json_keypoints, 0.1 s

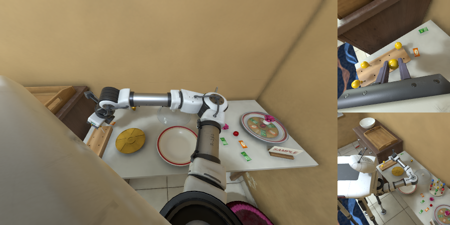R 343 522 924, -19 60 -77, 95 30 0, 25. Base. Head 34 44. Camera 238 46 1332, 60 40 -69, 56 -83 0
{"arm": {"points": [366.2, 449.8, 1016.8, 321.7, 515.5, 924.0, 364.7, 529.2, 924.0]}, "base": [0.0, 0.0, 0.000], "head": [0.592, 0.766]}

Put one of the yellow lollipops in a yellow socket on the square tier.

{"arm": {"points": [399.3, 418.2, 1032.4, 367.1, 489.9, 939.5, 406.9, 496.0, 939.2]}, "base": [-0.1, 0.0, 0.000]}
